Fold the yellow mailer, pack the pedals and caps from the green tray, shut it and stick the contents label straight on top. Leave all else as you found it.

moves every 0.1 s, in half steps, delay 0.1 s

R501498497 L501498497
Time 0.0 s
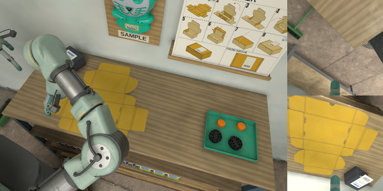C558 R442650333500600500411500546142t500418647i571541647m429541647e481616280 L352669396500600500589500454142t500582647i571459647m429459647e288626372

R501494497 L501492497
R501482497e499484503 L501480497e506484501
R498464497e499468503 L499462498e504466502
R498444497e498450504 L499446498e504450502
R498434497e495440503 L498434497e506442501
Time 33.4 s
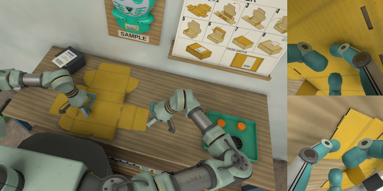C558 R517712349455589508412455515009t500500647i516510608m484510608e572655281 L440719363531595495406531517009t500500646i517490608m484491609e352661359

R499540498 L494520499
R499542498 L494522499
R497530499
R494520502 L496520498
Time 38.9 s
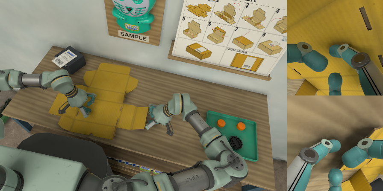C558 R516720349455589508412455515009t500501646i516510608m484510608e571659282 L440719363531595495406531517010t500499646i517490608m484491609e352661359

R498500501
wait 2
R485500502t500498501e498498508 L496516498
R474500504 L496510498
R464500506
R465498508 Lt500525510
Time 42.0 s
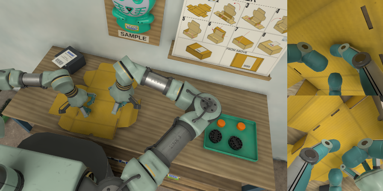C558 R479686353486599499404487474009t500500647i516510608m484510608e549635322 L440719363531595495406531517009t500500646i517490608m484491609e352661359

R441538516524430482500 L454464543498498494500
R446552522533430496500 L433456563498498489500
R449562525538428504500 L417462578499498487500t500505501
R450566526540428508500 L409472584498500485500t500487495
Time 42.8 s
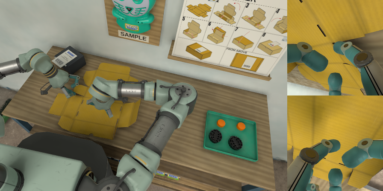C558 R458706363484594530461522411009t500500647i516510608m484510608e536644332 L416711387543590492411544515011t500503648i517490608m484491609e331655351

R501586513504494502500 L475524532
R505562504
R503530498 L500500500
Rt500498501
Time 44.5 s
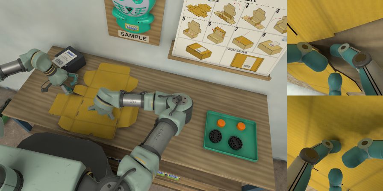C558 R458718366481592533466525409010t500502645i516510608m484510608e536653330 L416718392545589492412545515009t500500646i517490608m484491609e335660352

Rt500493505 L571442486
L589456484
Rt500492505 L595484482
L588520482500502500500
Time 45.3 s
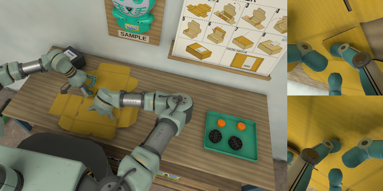C558 R458718366480592533466525409010t500502646i516510608m484510608e536653330 L440716388544589492412545515009t500500646i517490608m484491609e352661359

L431454510
Rt500490505 L400442514
L391454500t500501500e413462470
Re497506502 L403478462t500501500e410478458
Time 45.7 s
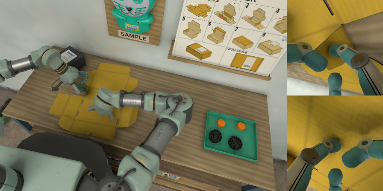C558 R458718365480592533466525409010t500501646i516510608m484510608e536653330 L426709390545589492412545515010t500499647i517490608m484491609e340656356

L423496419e409492449
Rt500490505 L437506389t500501500
L443508380
L443508380
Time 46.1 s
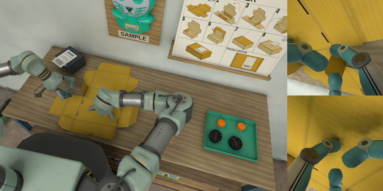C558 R457718365480592533466525409009t500501647i516510608m484510608e536652330 L413709373545589492412545515009t500500647i517490608m484491609e324655346

L446512380
L453524388
Rt500490505 L465538399
L481548432
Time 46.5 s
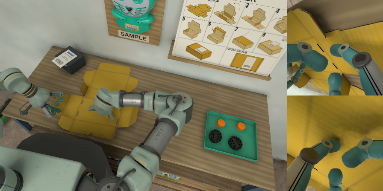C558 R457718365481592533466525409009t500500647i516510608m484510608e536652330 L405712356545589492412545515009t500500647i517490608m484491609e314656336

L498546466
L517530489500500500500
L533510496
Rt500490505 L541486493e528504530
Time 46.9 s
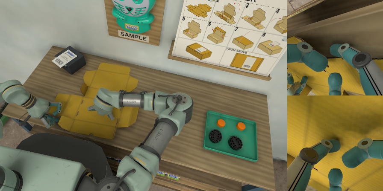C558 R457718365481592533466525409009t500500646i516510608m484510608e536652330 L404719349545589492412545515009t500500646i517490608m484491609e311659332

Rt500489505 L545468493
L555450489
L571444486
R503520498 L588458482
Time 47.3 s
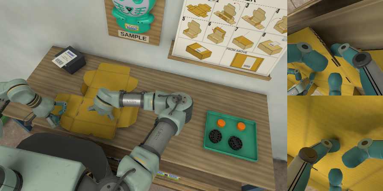C558 R457718365481592533466525409009t500500646i516510608m484510608e536652330 L413714348545589492412545515009t500501647i517490608m484491609e317660338

L597484481
L589518484
L572540487t500498499e568538533
L544542491
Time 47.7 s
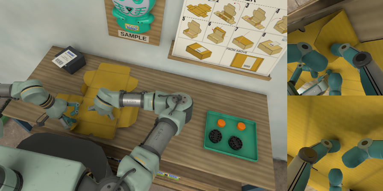C558 R457718366480592533466525409009t500500646i516510608m484510608e536652331 L430713345544589492412545515009t500501647i517490608m484491609e334665349

L514526496
L470488505t500499500
L432454512
Rt500490506 L405438518501500502500
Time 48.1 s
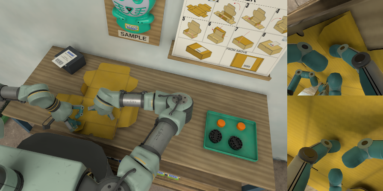C558 R457718366480592533466525409009t500500646i516510608m484510608e536652331 L429715345545589492412545515010t500499646i517490608m484491609e335666349

L402440517502500506500t500501501
L433432509503500519500
L472416501504500533500
Rt500490506 L501406494506500543500e580404577
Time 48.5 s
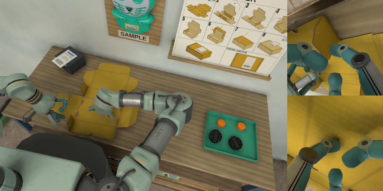C558 R457718365481592533466525409009t500500646i516510608m484510608e536652330 L414704347539592494410540516009t500500647i517490608m484491609e321656343

L510410494506500543500e593402576
L508436495506500532500
hold
hold
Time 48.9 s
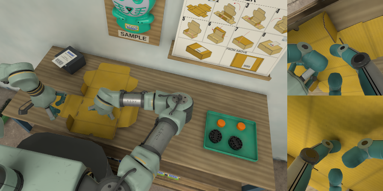C558 R458718366480592533466525409010t500502646i516510608m484510608e536652331 L414690346517598497403517517009t500500647i517490608m484491609e335639356

Rt500488506
hold
Rt500488506
hold
L501500502
L502500503
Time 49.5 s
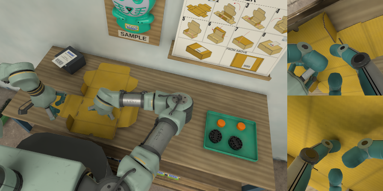C558 R457718365480592533466525409010t500501646i516510608m484510608e536652330 L414690346517599497403517517009t500500647i517490608m484491609e335640356

hold
Rt500488506 L503500501
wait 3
Lt500505501i500500504m499499504
Lt500524507i508495521m491495521
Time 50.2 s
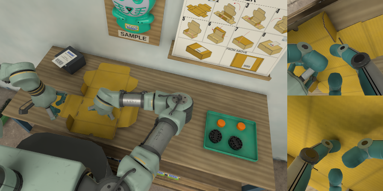C558 R457718365480592533466525409010t500501646i516510608m484510608e536652330 L415690347517599497403517517009t500500647i517490608m484491609e336640356

Lt500551508i529483537m471483537
Lt500568500i543475533m456475533
Rt500487506 Lt500553495i545474517m454474517
Lt500530494
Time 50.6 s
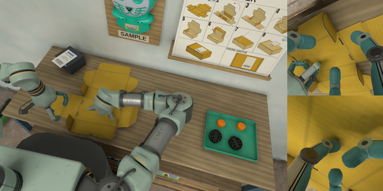C558 R457718365480592533466525409010t500501646i516510608m484510608e536652330 L415690347517599497403517517078t500547655i541476644m459476644e336640356

Lt500516495i515492499
Li505497499m496497499
Rt500488506
R503522498 L502500499t500493499i492504500m507504500
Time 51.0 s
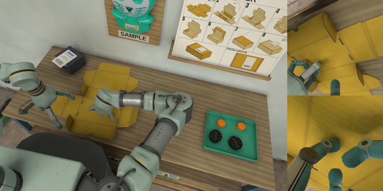C558 R457718365480592533466525409009t500500646i516510608m484510608e536652330 L415690347517599497403517517142t500581647i571459647m429459647e336640356

R503524498 L504502500499500503500t500488499i490506500m510506500
R502528496 L508506497500500504500t500489499i490506499m509506499
R502530496 L509506499502500506500t500491499i491505499m509505499
R502532496 L511506498t500494500i490506500m509505500
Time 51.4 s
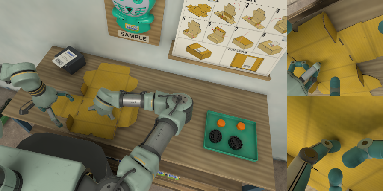C558 R457718366480592533466525409009t500501646i516510608m484510608e536652330 L415691346516599497403516517125t500571647i561465647m439465647e337640357

L509506499500500504500t500495500i489506500m511506500
L509508499500500504500t500495500i489506500m511506500
Rt500488507 L509508499502500506500t500493500i489506500m510506500
L509508499502500506500t500492500i489506500m510506500
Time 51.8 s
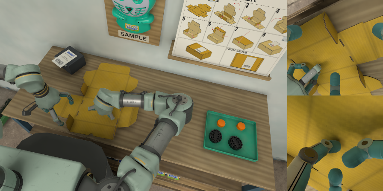C558 R458718366480592534466526409010t500501645i516510608m484510608e536652330 L417693346513599498402513517099t500562647i547473646m452472647e341640359

L509506499502500506500t500491500i489506500m510506500
L509508499500500504500t500491500i490506500m510506500
Rt500487507 L509506499500500504500t500491500i490506500m510506500
L509508499500500504500t500492500i491505500m510506500
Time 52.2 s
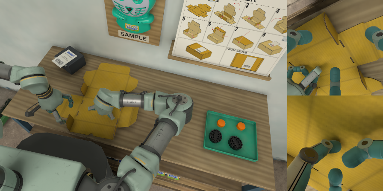C558 R458718366480592534466526409010t500502645i516510608m484510608e536652330 L418694346509600499402509517074t500552647i535479647m463479647e345640360

L509506499502500506500t500488500i496503500m505502500
L509508499t500488500i497502500m504502500
Rt500487507 L509508499500500504500t500488500m502501500
L509508499500500504500t500494498i489506497m511507497
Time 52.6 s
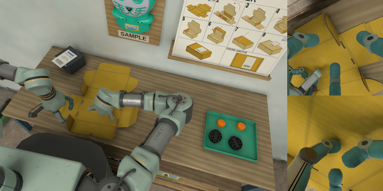C558 R458718366480592534466526409010t500501645i516510608m484510608e536652330 L419695346506600499402506517056t500540647i529483646m470482647e348640361

L509508499502500506500t500497500i499500500m501501500
L509506499502500506500t500493498i492505497m508505497
Rt500486508 L508506497t500499501i505497501m496497501
L508506497500500504500i504498501
